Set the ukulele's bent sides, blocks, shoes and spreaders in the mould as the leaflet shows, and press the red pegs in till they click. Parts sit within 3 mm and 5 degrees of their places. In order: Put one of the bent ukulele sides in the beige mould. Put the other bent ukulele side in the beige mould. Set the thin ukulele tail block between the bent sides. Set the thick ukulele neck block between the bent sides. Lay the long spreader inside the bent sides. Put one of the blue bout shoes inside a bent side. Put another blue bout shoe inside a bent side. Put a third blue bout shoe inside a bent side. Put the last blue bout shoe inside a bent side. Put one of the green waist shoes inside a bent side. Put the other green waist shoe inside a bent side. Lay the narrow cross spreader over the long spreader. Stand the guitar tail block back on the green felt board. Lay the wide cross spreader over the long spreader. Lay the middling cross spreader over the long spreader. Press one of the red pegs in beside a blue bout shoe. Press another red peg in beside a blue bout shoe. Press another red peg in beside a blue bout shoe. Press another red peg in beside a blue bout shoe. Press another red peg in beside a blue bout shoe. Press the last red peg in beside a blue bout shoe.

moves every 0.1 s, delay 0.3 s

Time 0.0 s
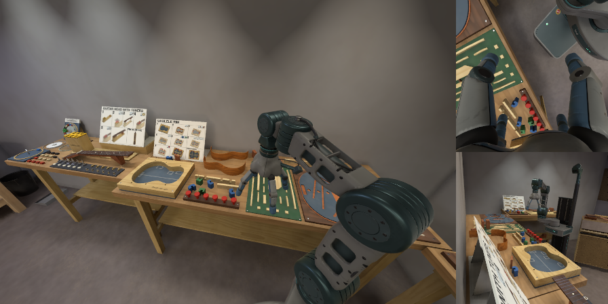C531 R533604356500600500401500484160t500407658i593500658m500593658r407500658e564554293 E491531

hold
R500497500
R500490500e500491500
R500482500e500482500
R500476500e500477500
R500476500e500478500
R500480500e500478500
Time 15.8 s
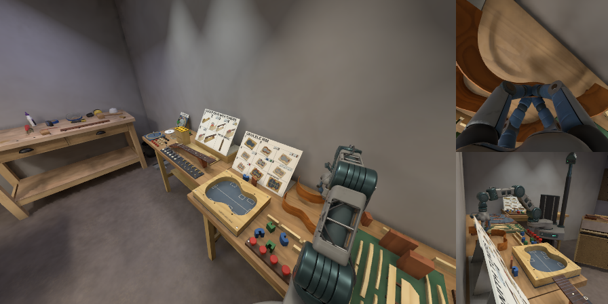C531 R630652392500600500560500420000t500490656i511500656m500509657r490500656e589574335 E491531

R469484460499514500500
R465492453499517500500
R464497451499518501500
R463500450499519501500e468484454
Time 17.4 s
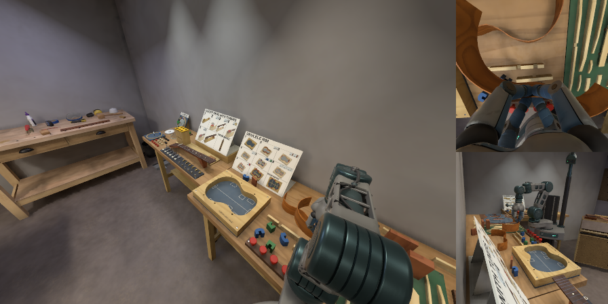C531 R585637333500600498492498400000t500490656i511500656m500509657r490500656e543560278 E491531

B500500505
Rt500527481r539499466 B500500519
R499499500 B500500538
B500500552
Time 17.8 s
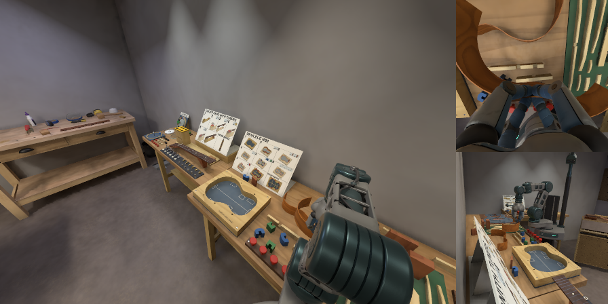C531 R586637333500600498492498400000t500490656i511500656m500509657r490500656e543560278 E491531

R499500501 B500500558
B500500555
R500500500 B500500543
B500500525
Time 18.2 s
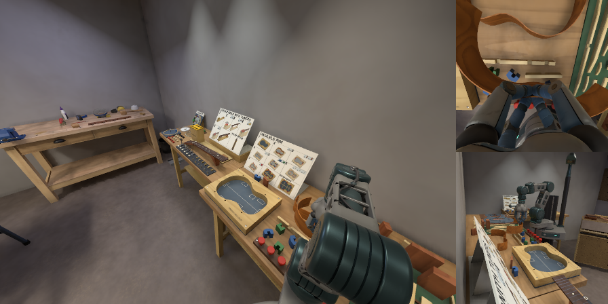C531 R585637333500600498492498400000t500490656i511500656m500509657r490500656e543560277 E491531

B502500511
R501500499 B510500515
Ri461499466r539499465 B521501531
R499500503 B531501548
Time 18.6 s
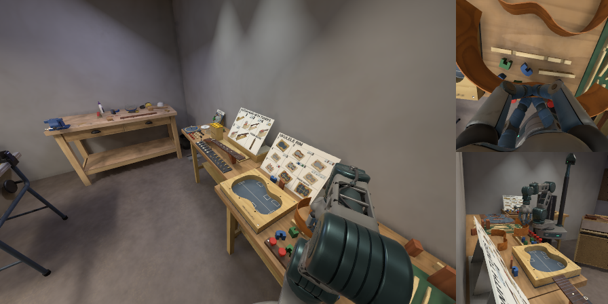C531 R585637333501600498492498400000t500490656i511500656m500509657r490500656e543560278 E491531

B538502557
R499500501 B542502562
B541502562
B536502554
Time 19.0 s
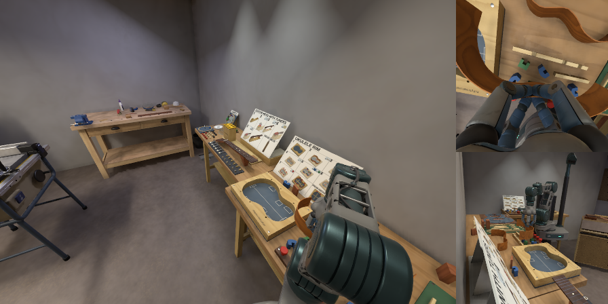C531 R585637333500600498492498400000t500490656i511500656m500509657r490500656e543560276 E491531

B527501541
B516501523
R501499498 B509500509
R502499498 B514500505
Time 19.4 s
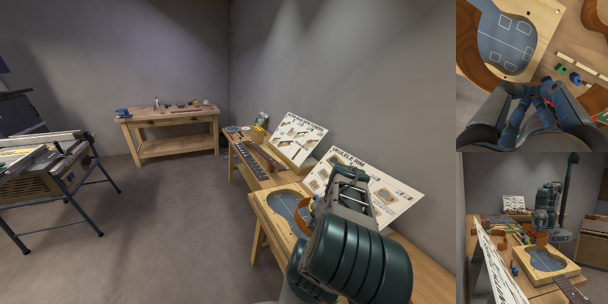C531 R585637333501600497492497400000t500490656i511500656m500509657r490500656e543560276 E491531

R501500500i460499465m501460466r539499465 B528500511
B541501518
B548501520
B548501519
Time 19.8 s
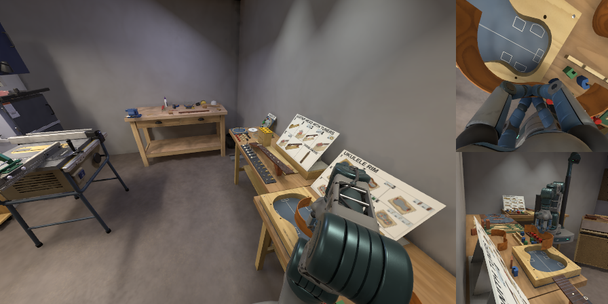C531 R585637334500600498492498400000t500490656i511500656m500509657r490500656e543560277 E491531

B541501516
B527501511
B511500503
hold
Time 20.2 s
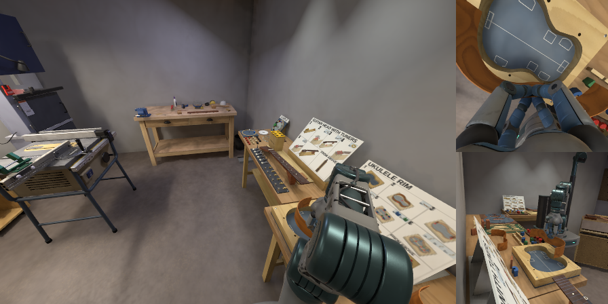C531 R585637333500600497492498400000t500490656i511500656m500509657r490500656e543560275 E491531

Ri460499465r539499464
hold
Rt500526482i460499465m501460466r539499465
Ri460499465m501460466r539499465
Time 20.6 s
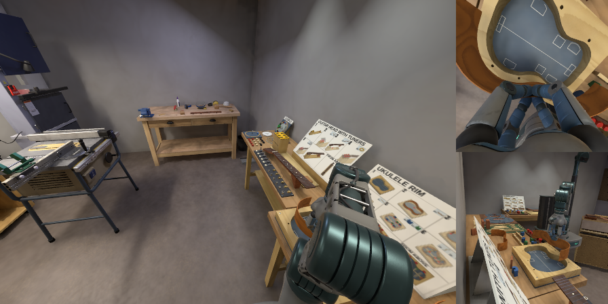C531 R585637334500600498492498400000t500490656i511500656m500509657r490500656e543560278 E491531

Ri460499465m501460466r539499465
Ri460499465m501460466r539499465
Ri460499465m501460466r539499465
Ri460499465m501460466r539499465
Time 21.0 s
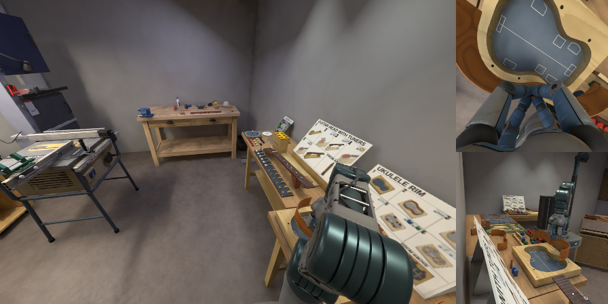C531 R585637333500600498492498400000t500490656i511500656m500509657r490500656e543560278 E491531

Ri460499465m501460466r539499465
Ri460499465m501460466r539499465 E491502
Ri460499465m501460466r539499465 E469506
Ri460499465m501460466r539499464 E437513
Ri460499465m501460466r539499464 E404519
Ri460499465m501460466r539499464 E377524
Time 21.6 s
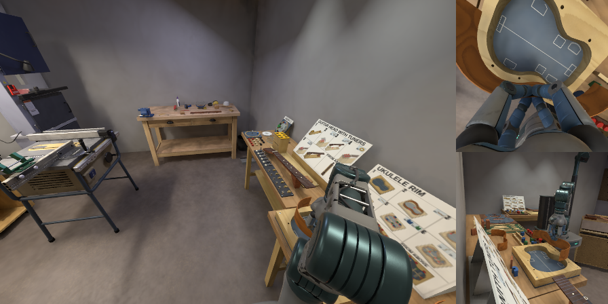C531 R585637334500600498493498400000t500490656i511500656m500509657r490500656e542560278 E490531

Ri460499465m501460466r539499464 E363527
Ri461500465m500461466 E361528
Rt500525482 E374526
Rm500462466r538500464 E398521
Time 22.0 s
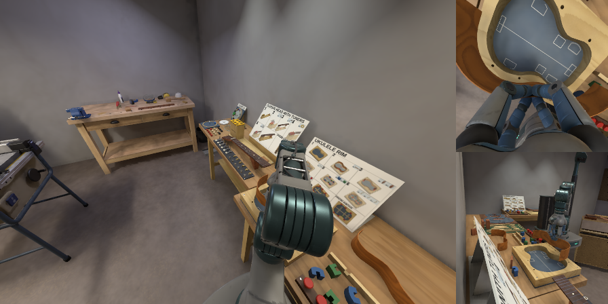C535 R543635358501600498528498404000t500490656i511500656m500509657r490500656e522558290 E470535

Ri462500465 E432514
Rr537500464
Rr537500465
Rt500524482m500463466
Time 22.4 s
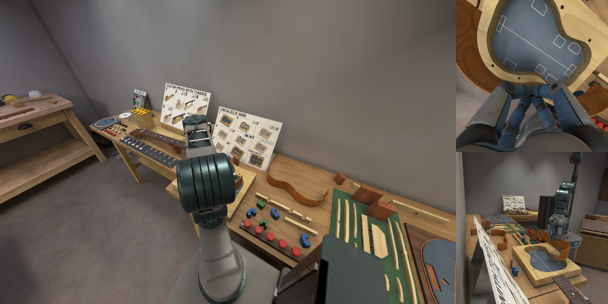C541 R468633362502600499575498434000t500490656i511500656m500509657r490500656e486556295 E438542

Ri463500466m500464467r536500466
Rt500523483i463500465
Ri464500466
Rm500465468r535500466
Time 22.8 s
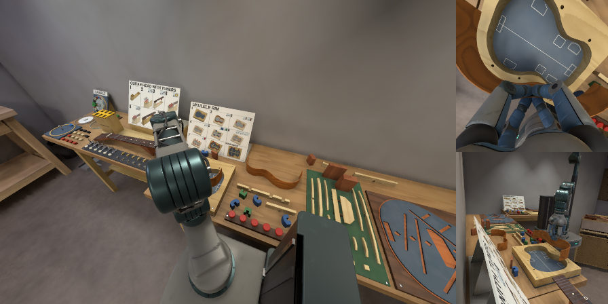C543 R451633357502600499582498443000t500490656i511500656m500509656r490500655e478555293 E431543

R499507500i463500467m500464469r536500467
R498519500
R497525500500501500500t500524484i462500467m500463469r537500467
R497524501
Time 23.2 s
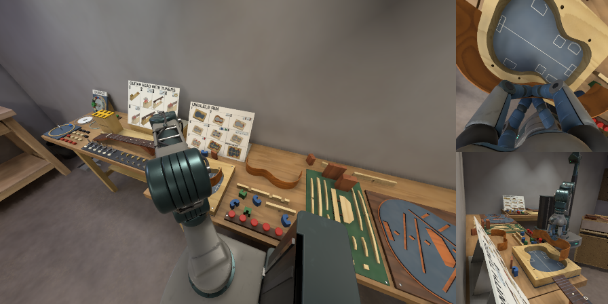C543 R451633358502600499582498444000t500490655i511500655m500509655r490500654e478555293 E431543

R498516500
R499507500m500462469r538500467
Rt500525484i461500467
R500500500
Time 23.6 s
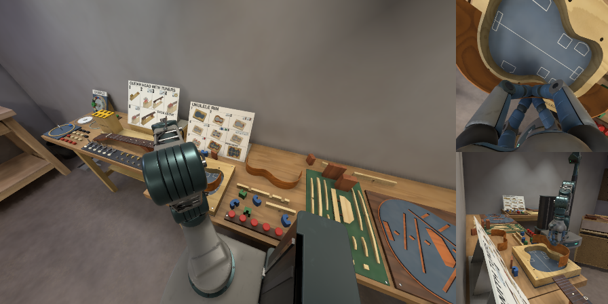C543 R450642358503600499582497443000t500490655i511500655m500509655r490500654e476554295 E431543

hold
R500501500i460498467m501461469r539498467
R500504501500502501500i460498466m501461468r539498467
R501507501500504501500i460498466m501461468r539498466
R501508501i460498465m501461467r539498466
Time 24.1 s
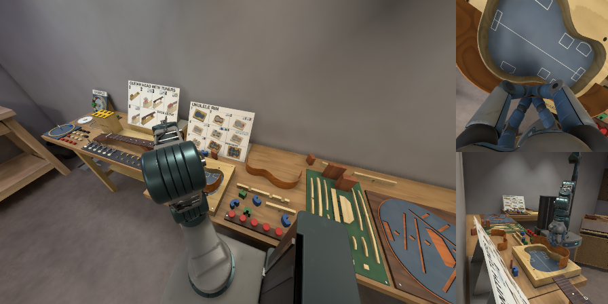C543 R450643358502600499582498443000t500490656i511500655m500509656r490500655e476554296 E431543

R500506501i460498465m501461467r539498466
R498503501i460498465m501461467r539498466
R497501501501500500500i460498465m501461467r539498466
R498503501501500501500i460498465m501461467r539498466e484499494
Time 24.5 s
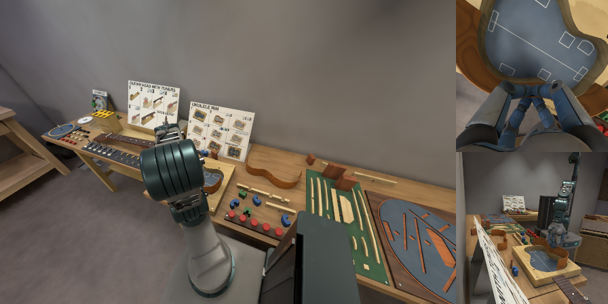C543 R450646358501600499580498440000t500490656i511500656m500509656r490500655e475553297 E431543

R501505499501500502500i460498465m501461467r539498466e472499489
R501505498i460498465m501461467r539498466e477499490
R501503498i460498465m501461467r539498466e490500495
Ri460498465m501461467r539498466
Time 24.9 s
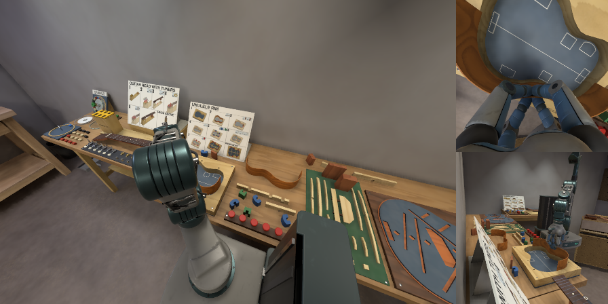C543 R449648359500600500580500440000t500490656i511500656m500509656r490500655e472553297 E431543

Ri460498465m501461467r539498466
Ri460498465m501461467r539498466
Ri460498465m501461467r539498466
Ri460498465m501461467r539498466
R500501500i460498465m501461467r539498466e496499499
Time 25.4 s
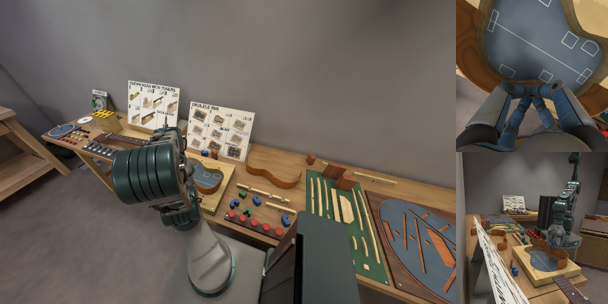C543 R450649358500600500580500440000t500490656i511500656m500509656r490500655e466553294 E431543

R500503499i460498465m501461468r539498466e490499499
R499505498500499500500i460498465m501461468r539498466e487498499
R500505498i460498465m501461468r539498466e488498500
R500506499i460498465m501461467r539498466e490498501
R500506500i460498465m501461467r539498466e491499502
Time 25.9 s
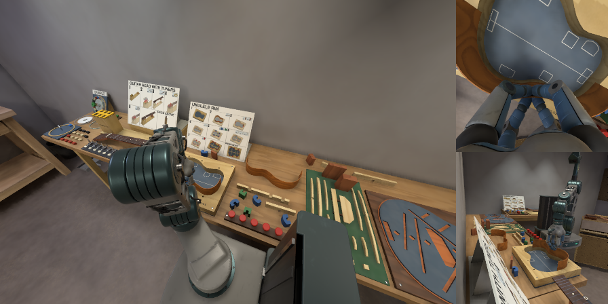C543 R450649358500600500580500440000t500490656i511500656m500509656r490500655e464552294 E431543

R500506500i460498465m501461468r539498466e492499503
R500505500i460498465m501461468r539498466e493498503
R500505500i460498465m501461468r539498466e494498503
R500506500i460498465m501461468r539498466e495499503
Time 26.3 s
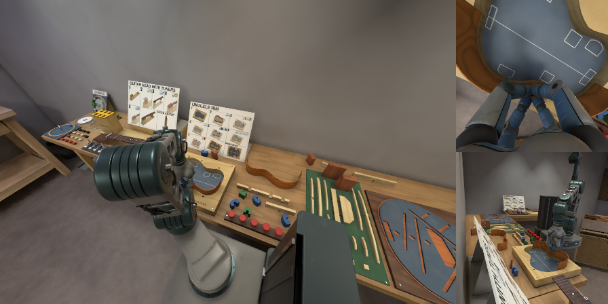C543 R450652357499600500580501441000t500490656i511500656m500509656r490500655e460552295 E431543

R500505500i460498465m501461468r539498466e495499503
R500505500i460498465m501461468r539498466e496499503
R500504500i460498464m501461467r539498466e496499503
R500504500i460498464m501461467r539498466
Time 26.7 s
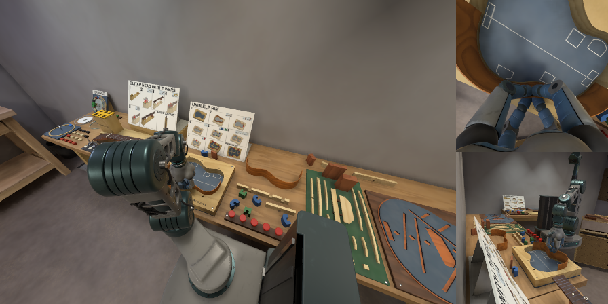C543 R450654357500600500580500441000t500490656i511500656m500509656r490500655e457551296 E431543

R500503500i460498464m501461467r539498466
Ri460498464m501461467r539498466
Ri460498465m501461468r539498466
Ri460498465m501461468r539498466
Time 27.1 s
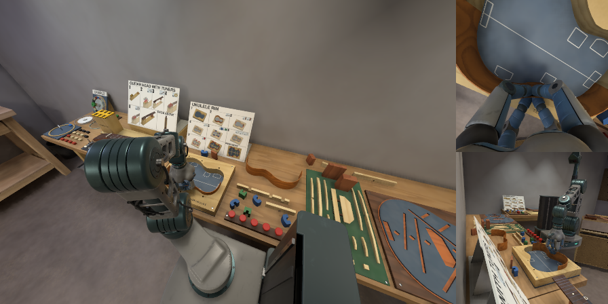C543 R450656357500600500580501441000t500490656i511500656m500509656r490500655e455551298 E431543

Ri460498464m501461467r539498466
Rt500518489i469498477m501471479r530498478
Rt500506497i490499495m500491495r509499495
Rt500499500i501500500m500501500r499500500
Rt500497500i503500500m500503500r497500500
Rt500495500i505500500m500506500r495500500
Rt500488500i512500500m500514500r488500500
Rt500487501i514500501m500515500r486500501
Rt500492501i508500501m500514500r492500501
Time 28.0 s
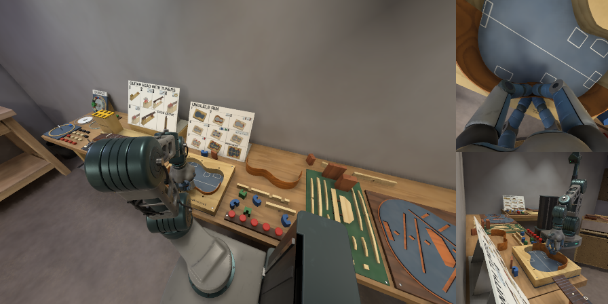C543 R450656357500600500580500441006t500487656i513500656m500512657r487500656e455551298 E431543

Rt500498501i502500501m500509500r498500501
Rm500503500
Rt500501500m500497501
Ri499500500m500495501
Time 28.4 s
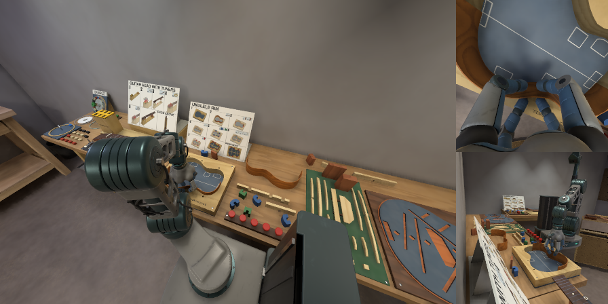C543 R450657357500600500580500441033t500475657i526500657m500526657r475500657e455551298 E431543

hold
Rm500497500
Rm500497500
hold
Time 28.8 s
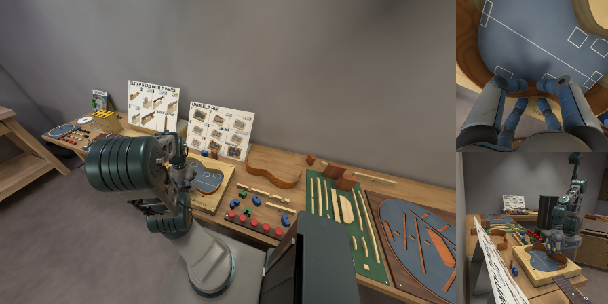C543 R450656357500600500580500441033t500475657i525500658m500527657r475500657e455551298 E431543

hold
R499497500
R499493500e495500495
R500488500m500501500e493500492
R502484500500501500500e492500490
R512480503500503500500e492501490
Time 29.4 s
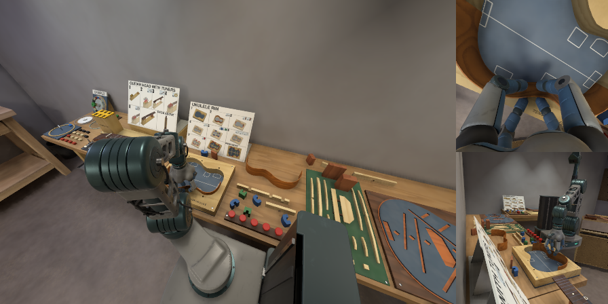C543 R450656357500600500580500441029t500475657i524500658m500524658r476500657e455551297 E431543

R525479505500505499500e493500495
R543484509500510499500e497500505
R557490512500514500500
R564495514499517500500
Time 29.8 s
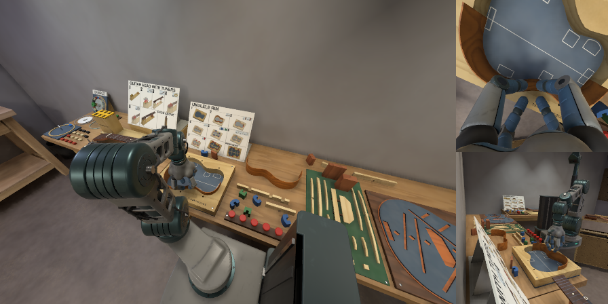C543 R451650358499600500579501439030t500475657i524500657m500524658r476500657e452551294 E431543

R565496514499519500500
R564496513500521499500
R564496513500522499500
R564496513500522499500
